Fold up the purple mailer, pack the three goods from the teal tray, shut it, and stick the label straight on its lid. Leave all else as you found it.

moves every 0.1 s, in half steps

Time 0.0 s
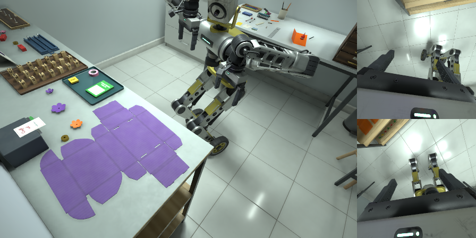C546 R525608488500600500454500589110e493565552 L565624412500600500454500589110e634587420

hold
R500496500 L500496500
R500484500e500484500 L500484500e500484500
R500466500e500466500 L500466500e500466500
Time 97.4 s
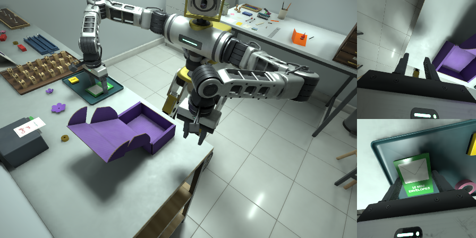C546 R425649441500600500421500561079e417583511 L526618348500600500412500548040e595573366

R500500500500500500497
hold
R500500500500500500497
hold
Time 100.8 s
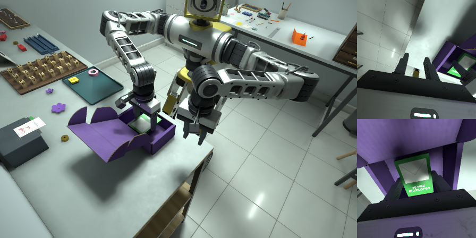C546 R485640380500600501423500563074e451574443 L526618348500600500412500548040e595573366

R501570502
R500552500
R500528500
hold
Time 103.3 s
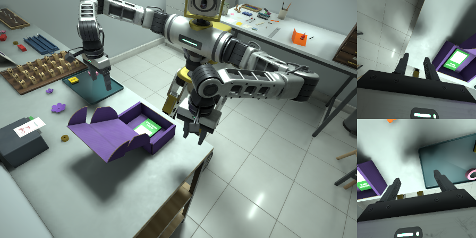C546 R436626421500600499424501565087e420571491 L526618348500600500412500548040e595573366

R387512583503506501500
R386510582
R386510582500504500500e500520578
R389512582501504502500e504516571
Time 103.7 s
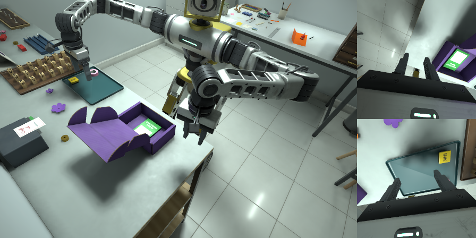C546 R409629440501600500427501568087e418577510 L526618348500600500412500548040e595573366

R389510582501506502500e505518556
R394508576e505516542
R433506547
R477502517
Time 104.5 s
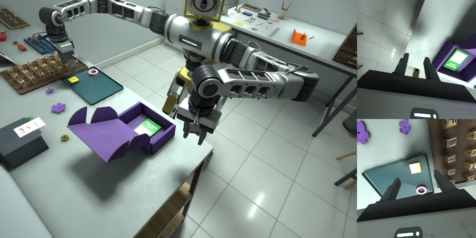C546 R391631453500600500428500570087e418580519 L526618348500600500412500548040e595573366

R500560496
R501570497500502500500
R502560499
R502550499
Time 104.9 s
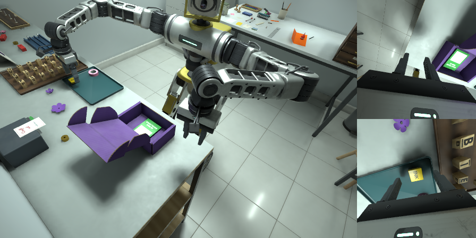C546 R391643452500600500429500571084e418583519 L526618348500600500413500548040e595573366

R500540500500500500497
R500522500
R501512502500500500497
hold
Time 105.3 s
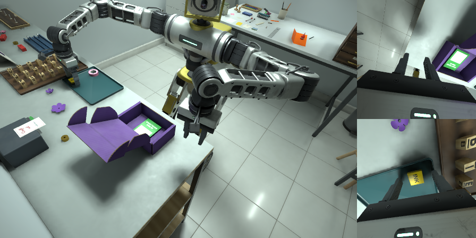C546 R391647452499600501429498571078e418584518 L526618348500600500413500548040e595573366

R503512501499500498497
hold
R503510501498500497497
hold
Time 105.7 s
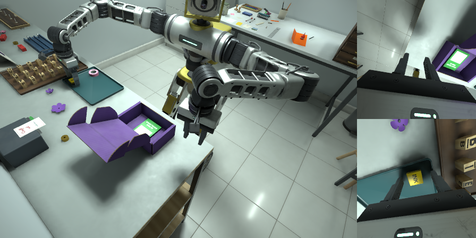C546 R391647452498600501429498571073e418584519 L526618348500600500412500548040e595573366

R503510501497500495497
hold
R502510499500500496497
hold
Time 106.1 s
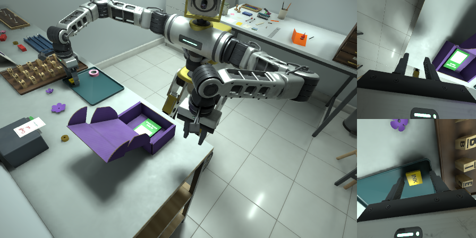C546 R391647452498600501429498571068e418584519 L526618348500600500412500548040e595573366

R502510499498500497497
R502494499
R503462501498500497497
R502428499
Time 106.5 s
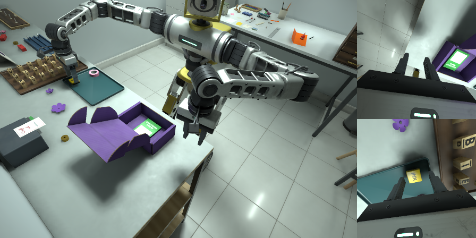C546 R391645452499600501429499571062e418584519 L526618348500600500412500548040e595573366

R502410499499500498497e504474502
R500428500e502474496
R500464500500500500497
R500492500
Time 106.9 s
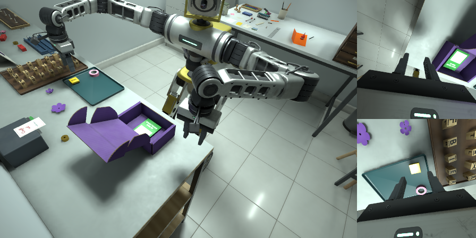C546 R391630452500600500429500571056e418580519 L526618348500600500412500548040e595573366

R500500500500500500497
hold
hold
R501532497
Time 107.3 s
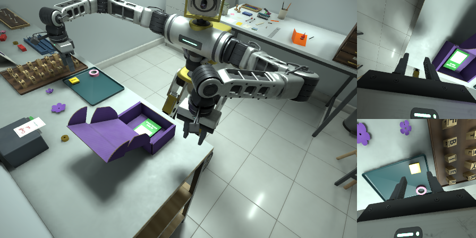C546 R391631452500600500429500571053e418580519 L526618348500600500413500548040e595573366

R504562495
R503570498
R503560498
R502550499
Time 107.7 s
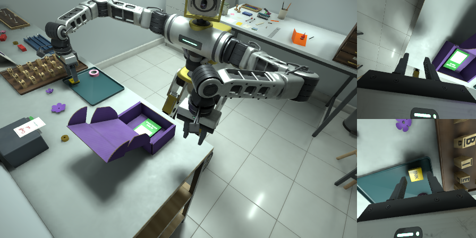C546 R392644451500600500429500571053e418583519 L526618348500600500412500548040e595573366

R502540499
R500524500
hold
hold
hold
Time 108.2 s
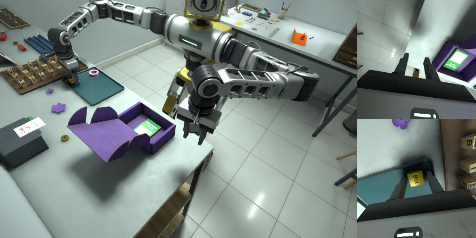C546 R392649451500600500429500571053e418585518 L526618348500600500412500548040e595573366

R500498500500502500497
hold
R500500500500500500497
hold
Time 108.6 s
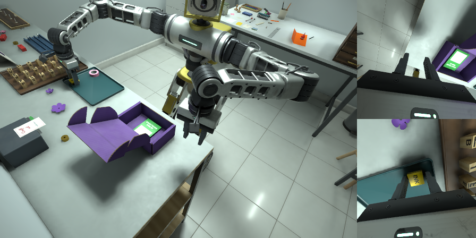C546 R392649451500600500430500571047e418585518 L526618348500600500412500548040e595573366

R500500500500500500497
hold
R500500500500500500497
hold
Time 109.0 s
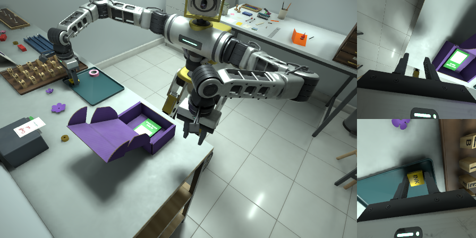C546 R392649451500600500430500571041e418585518 L526618348500600500412500548040e595573366

R500500500500500500497
hold
R500500500500500500497
hold
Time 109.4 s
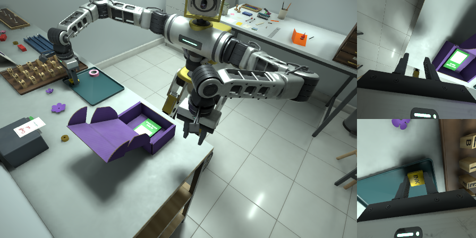C546 R392649451500600500430500571036e418585518 L526618348500600500412500548040e595573366

R500500500500500500497
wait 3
R500464500
R502426499
R512406490e503468498
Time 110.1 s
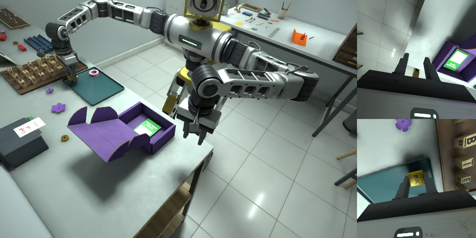C546 R392641451500600500430500571036e418583519 L526618348500600500412500548040e595573366

R528412477500498500500
R556436453
R582462432502496499500
R596482420502496499500
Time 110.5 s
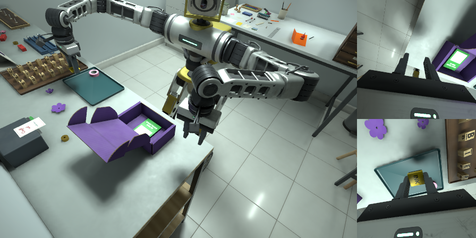C546 R403627442500600500429500570036e418577513 L526618348500600500412500548040e595573366

R601492417500496500500e500474429
R605496415499496498500
R604496413499496498500
R602496414500496500500
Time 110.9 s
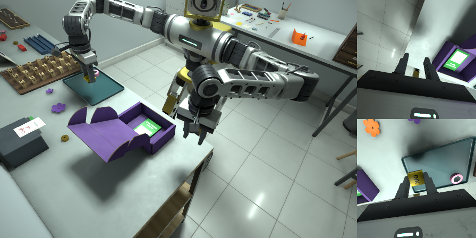C546 R425626425500600500427500568036e419572496 L526618348500600500412500548040e595573366

R603496416500494500500e523478405
R601496417e530480405
R597496418499496498500e537486405
R592500421e542492409
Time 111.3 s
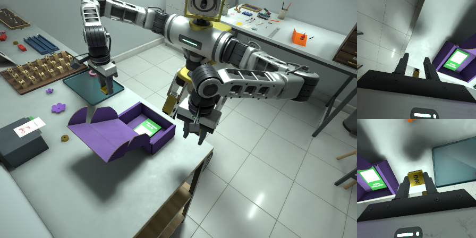C546 R447625407500600501424499565036e425568475 L526618348500600500412500548040e595573366

R585502425e547494413
R580502428498498501500
R575504431
R570506432
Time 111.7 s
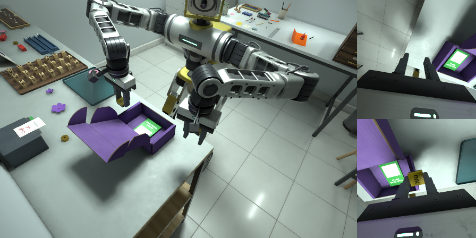C546 R463625394500600501424499564036e436568458 L526618348500600500412500548040e595573366

R570504432499498498500
R570504432
R565504438
R542504462
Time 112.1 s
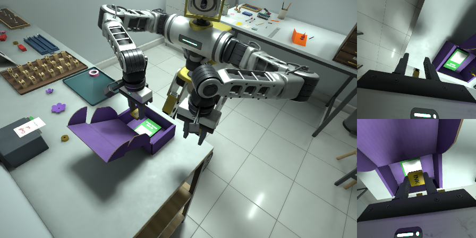C546 R480626378500600501423500564036e451570444 L526618348500600500412500548040e595573366

hold
hold
hold
hold
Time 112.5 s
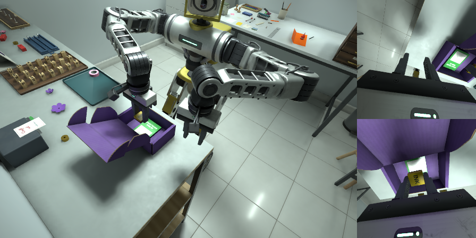C546 R482627376500600500423500564036e453571442 L526618348500600500413500548040e595573366

R495526496
R492554491
R493572493500498500500
R498572497
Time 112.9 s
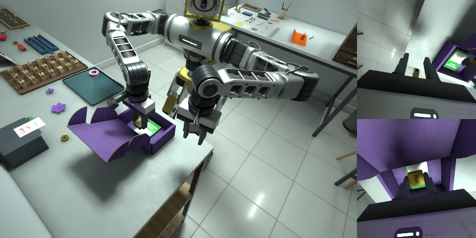C546 R481636375500600500423500563036e453576441 L526618348500600500412500548040e595573366

R501560502
R501544502e499514498
R500522500
hold
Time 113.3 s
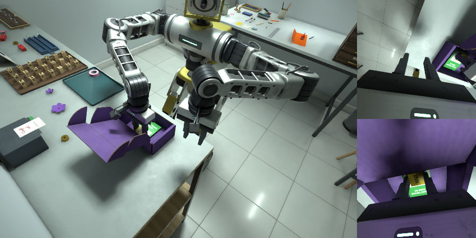C546 R481646375500600500422500563036e452580441 L526618348500600500412500548040e595573366

R500500500
hold
R500500500500500500513
hold
hold
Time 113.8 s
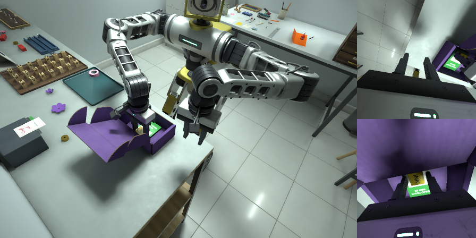C546 R481646375500600500422500563048e452580440 L526618348500600500412500548040e595573366

hold
R500494500
R500462500
R498428501
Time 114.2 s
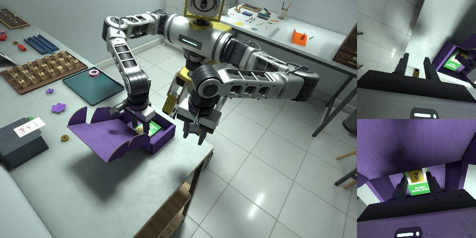C546 R481643375500600500422500563049e452578441 L526618348500600500412500548040e595573366

R489408509
R474412523
R443440552
R417472578
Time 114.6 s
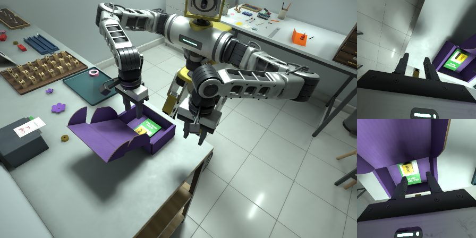C546 R472625383500600500422500563049e447570447 L526618348500600500412500548040e595573366

R403490594
R404494599e420490602
R410500604e430492610
R416506610
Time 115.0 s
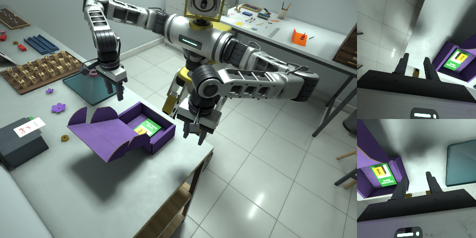C546 R452624404500600499422501563049e429567469 L526618348500600500412500548040e595573366

R421510614
R426512618503498501500
R428512619
R428512619e481524628
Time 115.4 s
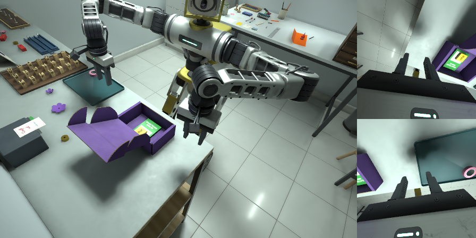C546 R438626425500600500422500562049e419572495 L526618348500600500412500548040e595573366

R426512618500498500500e494528629
R428512619e506532629
R428512619
R427510617503498501500
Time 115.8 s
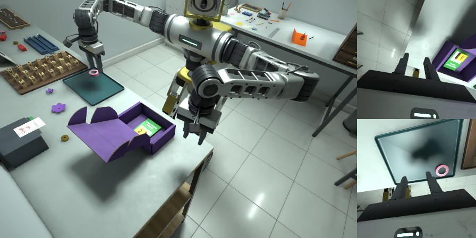C546 R421629453500600499421501562049e419579522 L526618348500600500412500548040e595573366

R427510617
R432510609503498501500
R457508570
R484504527
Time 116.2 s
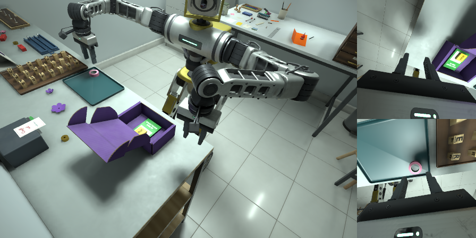C546 R410630471501600500420501561049e426587540 L526618348500600500412500548040e595573366

hold
R499500498500500500500
hold
hold
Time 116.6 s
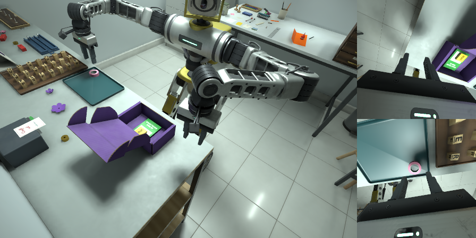C546 R409630471500600500420500560049e426587540 L526618348500600500412500548040e595573366

R502530496500500500515
R503560493
R503570493
R504562495
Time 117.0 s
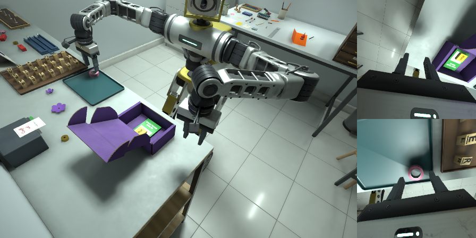C546 R410642470501600500420500560064e426589540 L526618348500600500413500548040e595573366

R503550498
R500538500
R500522500
R500508500
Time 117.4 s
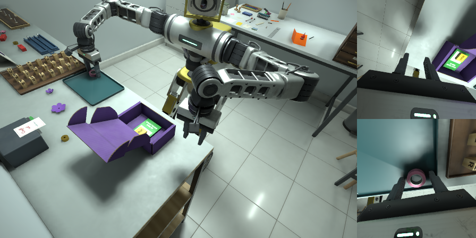C546 R410649470500600500420500560064e426590540 L526618348500600500413500548040e595573366

hold
hold
R500498500501500502497
hold
R500500500498498501497
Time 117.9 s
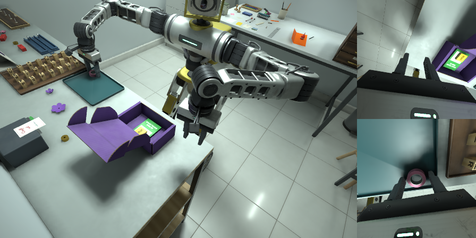C546 R410648470500600501420499561061e425589540 L526618348500600500412500548040e595573366

hold
R500500500500500500497
hold
R500500500500500500497
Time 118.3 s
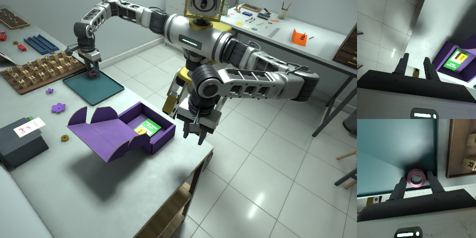C546 R410649470500600500420500560052e426590540 L526618348500600500412500548040e595573366

hold
R500500500500500500497
hold
R500500500500500500497
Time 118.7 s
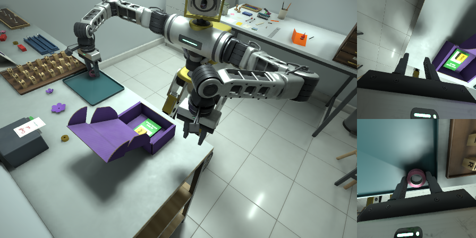C546 R410649470500600500420500560049e426590540 L526618348500600500412500548040e595573366

hold
R500500500500500500497
hold
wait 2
R500464500
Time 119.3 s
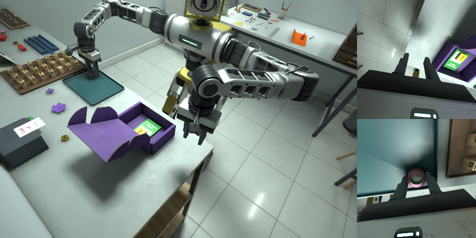C546 R410648470500600500420500560046e426590540 L526618348500600500412500548040e595573366

R501426497
R510408489
R523412473
R547436447e479464452
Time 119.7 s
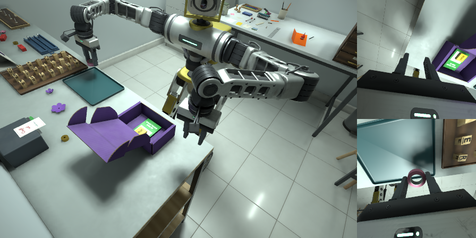C546 R413630466499600500420500560046e424587538 L526618348500600500412500548040e595573366

R569460421502502499500e473454434
R582480408e472452411
R587492402500502500500e476456399
R588498400e484458392
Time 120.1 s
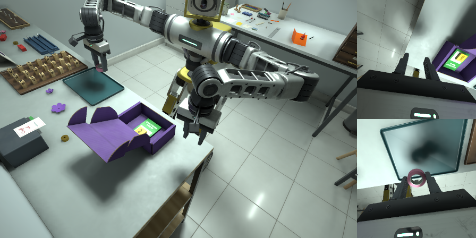C546 R431626447499600501421499561046e419577520 L526618348500600500412500548040e595573366

R588498400499502498500e493460384
R588498400e502464380
R588496400e513468378
R586498401499502498500e524472381
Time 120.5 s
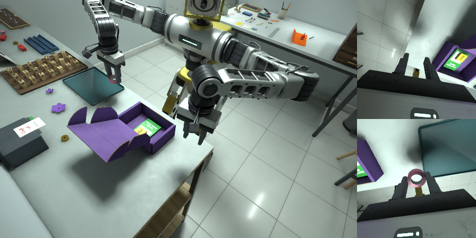C546 R450625426500600501421499562046e420569494 L526618348500600500412500548040e595573366

R584498404
R581500411
R580502417
R574504422
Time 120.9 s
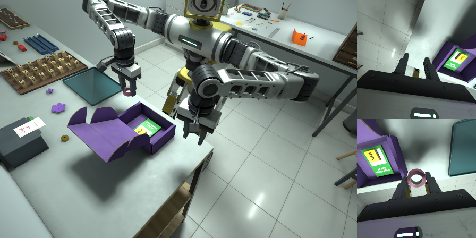C546 R466625409500600501422499563046e428566471 L526618348500600500412500548040e595573366

R571504429498502501500
R570504432
R570504432e562496430
R570506432
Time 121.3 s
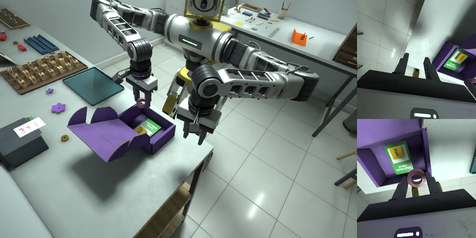C546 R483626393499600501423499563046e441566454 L526618348500600500412500548040e595573366

R565504438
R542504462
hold
hold
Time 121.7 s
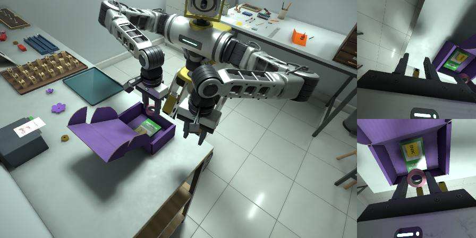C546 R490627386499600501423499563046e450567446 L526618348500600500413500548040e595573366

R498498501
R500498500499500498500
hold
R499506498
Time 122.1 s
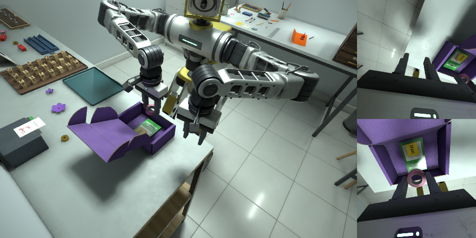C546 R490626386500600500423500563046e450567446 L526618348500600500412500548040e595573366

R497528495
R494554490
R496568493
R498570497
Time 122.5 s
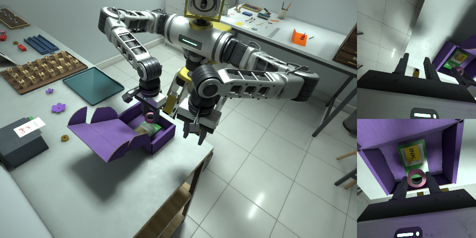C546 R489638385500600500423500563046e449572444 L526618348500600500412500548040e595573366

R500560500
R500546500
R500524500
hold
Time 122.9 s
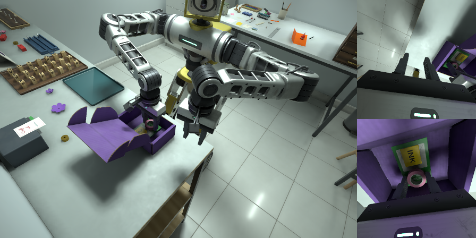C546 R489646385500600500423500563046e449577443 L526618348500600500412500548040e595573366

hold
R500498500500500500513
hold
hold
hold
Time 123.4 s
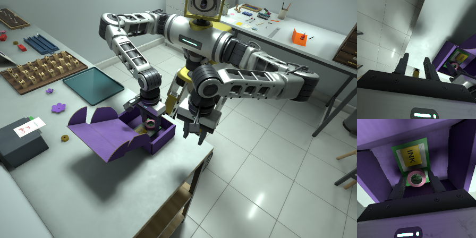C546 R489646385500600500423500563059e449577443 L526618348500600500412500548040e595573366

R500496500
R500474500
R500450500
R500436500
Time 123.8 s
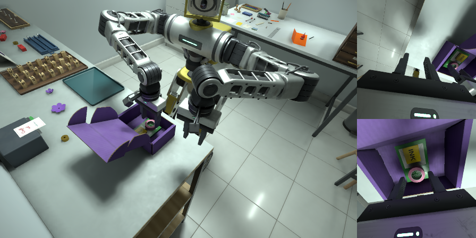C546 R489639385500600500423500563059e449574444 L526618348500600500412500548040e595573366

R500436500
R500436500
R500442500e509466506
R500464500
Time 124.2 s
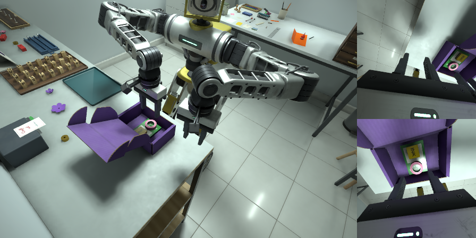C546 R489627385500600500423500563059e450568445 L526618348500600500412500548040e595573366

R501488502
hold
R500500500
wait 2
R480480494503500498467 L488462510500508500460
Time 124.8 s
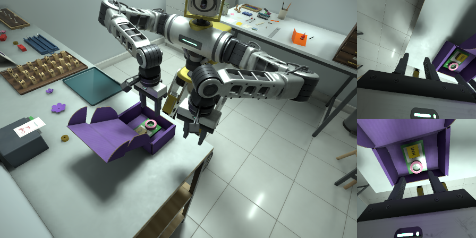C546 R489625385500600500423500563059e450567446 L526618348500600500412500548040e595573366

R458460486507500496500 L475424520500514500500e473462505
R445450485506500494500 L469406526500518500500e463452509
R445452485506500494500 L469410529502518499500e459456510
R441458481507500496500 L460420535502516499500e453460511
